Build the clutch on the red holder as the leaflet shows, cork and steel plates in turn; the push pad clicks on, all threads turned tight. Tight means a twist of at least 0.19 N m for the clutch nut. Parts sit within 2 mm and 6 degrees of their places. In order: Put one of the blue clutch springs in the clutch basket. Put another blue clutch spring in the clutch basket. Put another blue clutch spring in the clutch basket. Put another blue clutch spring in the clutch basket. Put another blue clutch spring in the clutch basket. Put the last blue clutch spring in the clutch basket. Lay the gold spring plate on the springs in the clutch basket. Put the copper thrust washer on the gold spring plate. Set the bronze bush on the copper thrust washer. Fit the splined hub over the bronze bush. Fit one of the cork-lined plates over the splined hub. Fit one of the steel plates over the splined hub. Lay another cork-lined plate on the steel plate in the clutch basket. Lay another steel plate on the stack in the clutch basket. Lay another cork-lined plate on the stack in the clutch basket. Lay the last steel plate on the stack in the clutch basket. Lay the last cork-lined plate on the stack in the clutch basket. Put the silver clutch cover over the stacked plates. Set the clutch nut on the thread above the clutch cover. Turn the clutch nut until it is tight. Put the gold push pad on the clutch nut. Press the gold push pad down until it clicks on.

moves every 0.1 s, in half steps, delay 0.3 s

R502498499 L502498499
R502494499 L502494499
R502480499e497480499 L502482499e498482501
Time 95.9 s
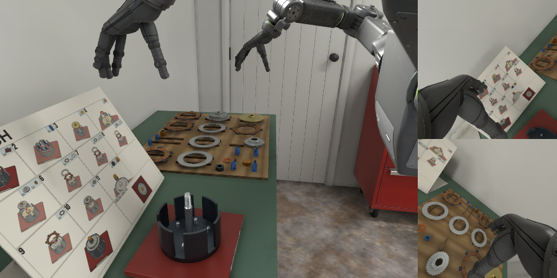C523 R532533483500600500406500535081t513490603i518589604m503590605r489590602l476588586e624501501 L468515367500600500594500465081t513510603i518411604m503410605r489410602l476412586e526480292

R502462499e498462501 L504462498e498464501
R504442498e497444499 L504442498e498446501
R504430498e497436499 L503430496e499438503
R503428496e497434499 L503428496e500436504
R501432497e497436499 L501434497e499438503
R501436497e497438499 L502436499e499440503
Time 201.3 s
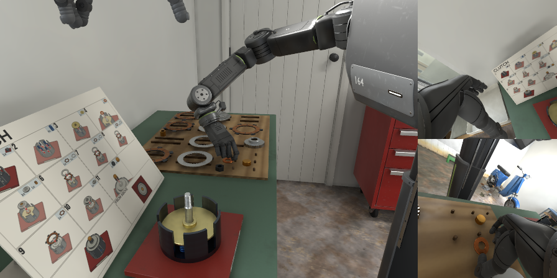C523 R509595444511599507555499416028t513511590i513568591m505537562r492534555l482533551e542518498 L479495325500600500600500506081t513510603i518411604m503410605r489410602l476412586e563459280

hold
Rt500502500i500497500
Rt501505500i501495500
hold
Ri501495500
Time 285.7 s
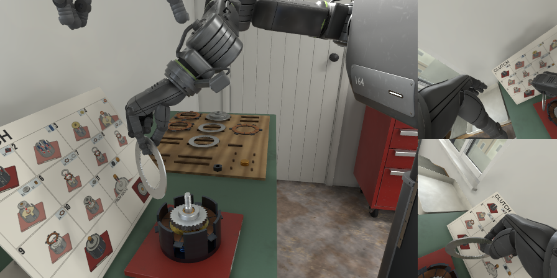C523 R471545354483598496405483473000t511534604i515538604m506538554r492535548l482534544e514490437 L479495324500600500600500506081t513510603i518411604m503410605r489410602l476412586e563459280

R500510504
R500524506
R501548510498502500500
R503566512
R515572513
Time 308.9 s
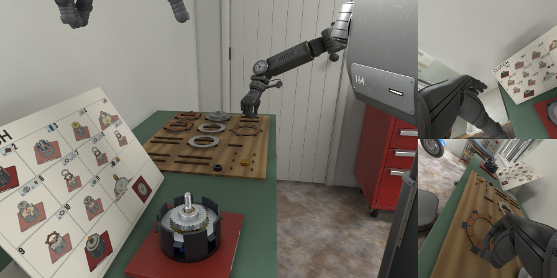C523 R538588520500600500439500421000t515534590i516543592m505536561r492534554l482533549e611513513 L479495325500600500600500506081t513510603i518411604m503410605r489410602l476412586e563459280

hold
hold
hold
Rt500501501i499500502
Rt500492508i497512510m500500501
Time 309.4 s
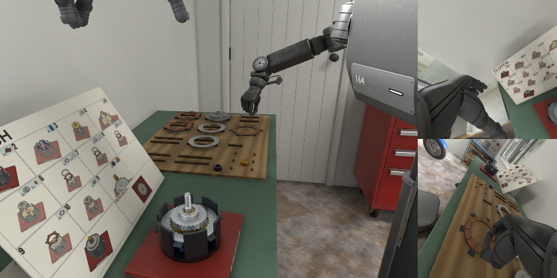C523 R538585520500600500441500420000t514533590i516542592m505536557r492535551l482533547e612512513 L479495325500600500600500506081t513510603i518411604m503410605r489410602l476412586e563459280

Rt499475514i496531514m500500502r500500502
Rt498463512i497540509m500499503l500500501
Rt499466504i499533500m500499503r500500503
Rt500481499i501517497m500501503l500500501
Rt500490498m500501502r500500502l500500501
Rl500500501
Rl500500501
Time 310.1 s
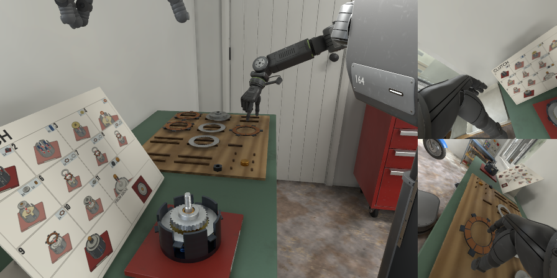C523 R538585520500600500441500420041t513504606i512579606m505536560r492535553l482533547e611512513 L479495325500600500600500506081t513510603i518411604m503410605r489410602l476412586e563459280

Rt500507501i500497501r500499501l501500502
Rt500512501i500492501
Rt500513501i500489501
Rt500512500i500488500
Rt500512500i500487500
Rt500511500i500487500
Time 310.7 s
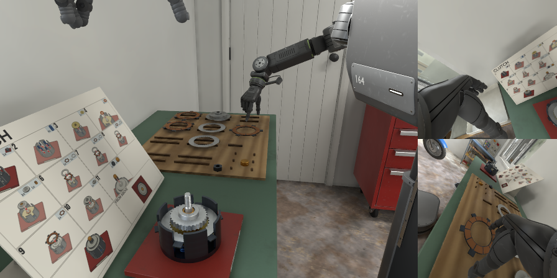C523 R538585520500600500441500420052t513496604i513585605m505537562r492534556l482533550e611512513 L479495325500600500600500506081t513510603i518411604m503410605r489410602l476412586e563459280

Rt500506500i500494500
Rt500503500i500495500
hold
Ri500496500
Rt500510498i501489498m500500498r500500498l500500498
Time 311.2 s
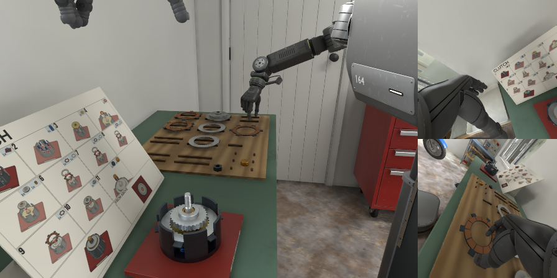C523 R538585520500600500441500420027t513512605i513567605m505537562r492534556l483533550e612512513 L479495325500600500600500506081t513510603i518411604m503410605r489410602l476412586e563459280

Rt500503500i500497500m500500501r500500499l500499500
R502500498t500499500i500503500m500500501
Ri499506501r500500501l500500501
R502502498
R502504498
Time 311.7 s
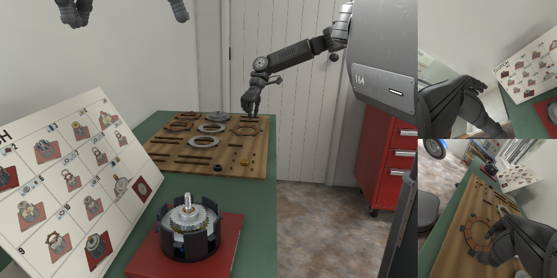C523 R538585520500600500441500420016t513519604i513558604m505537561r492534555l482533549e612512513 L479495325500600500600500506081t513510603i518411604m503410605r489410602l476412586e563459280

R502506498
R502506498
R502506500
hold
R502504498
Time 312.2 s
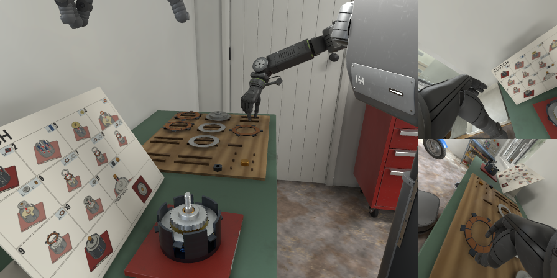C523 R538586520500600500440500420022t513515604i513563605m505536563r492533556l482533550e611513513 L479495325500600500600500506081t513510603i518411604m503410605r489410602l476412586e563459280

R502504498
R502506498
R502506500
R502506500
R502506498
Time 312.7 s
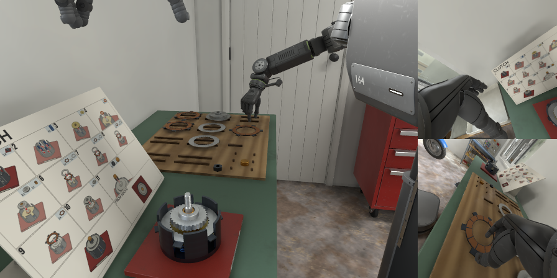C523 R538587520500600500441500420022t513515604i513563605m505536563r492534556l482533550e611513513 L479495325500600500600500506081t513510603i518411604m503410605r489410602l476412586e563459280

R502506498
hold
R502506498502500500500
R502508498
R504512498
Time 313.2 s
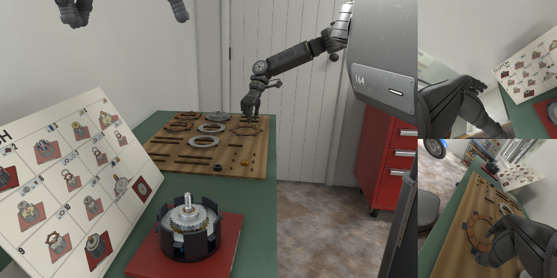C523 R538589520500600500441500420022t513515604i513563605m505537563r492534556l482533550e610513513 L479495325500600500600500506081t513510603i518411604m503410605r489410602l476412586e563459280

R504520500
R504524500
R502524500
R502520498
hold
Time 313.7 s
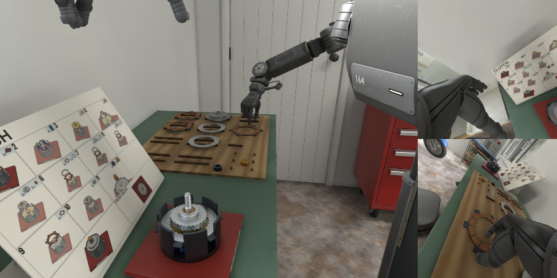C523 R538591520500600500441500420022t513515604i513563605m505536563r492534556l482533550e609513513 L479495325500600500600500506081t513510603i518411604m503410605r489410602l476412586e563459280

hold
Ri500501500
hold
hold
R502502500
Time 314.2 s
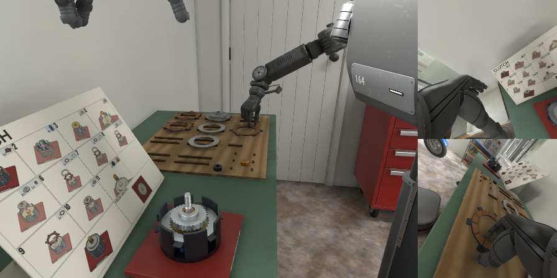C523 R538594520500600500441500420022t513515604i512563605m505536563r492534556l482533550e608514513 L479495325500600500600500506081t513510603i518411604m503410605r489410602l476412586e563459280

hold
Ri500502500
R502500500502500498500i500502501
R506498500504502498500
R510496499506504496500i500502501
R520498501504510498500
R528498500502516498500
R534498500502522500500
R538500500502524500500
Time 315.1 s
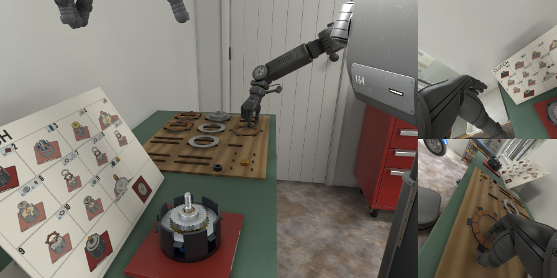C523 R539594520501600502440502420023t513515604i512564606m505537563r492534556l482533550e608514513 L479495325500600500600500506081t513510603i518411604m503410605r489410602l476412586e563459280

R538500500500524500500i501498499
R538500500500524500500
R538498500500522500500
R538498500500522500500i500499500
R538498500500520500500
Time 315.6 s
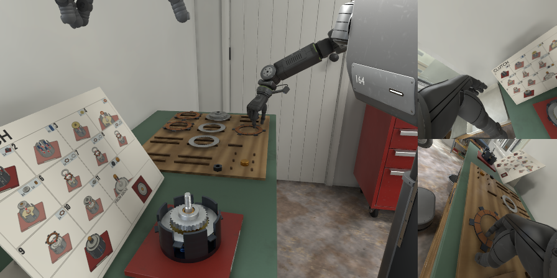C523 R545594520502600502429503430023t513515604i513565605m505537563r492534556l482533550e616513511 L479495325500600500600500506081t513510603i518411604m503410605r489410602l476412586e563459280

R534498500500518500500
R528498500500514500500
R520498499500510500500
R514500499500506500500
hold
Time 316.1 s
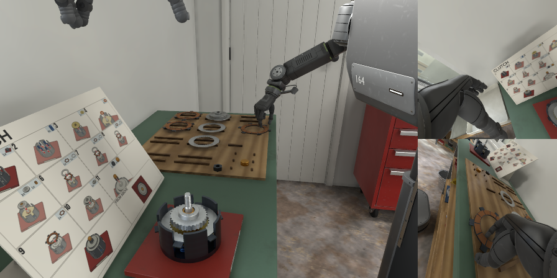C523 R552594520502600502420503440022t513515604i513564605m505537563r492534556l482533550e624512508 L479495325500600500600500506081t513510603i518411604m503410605r489410602l476412586e563459280

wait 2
R502498498
Ri499500500
hold
R506498500500502500500
R512498501
R522498501500506500500
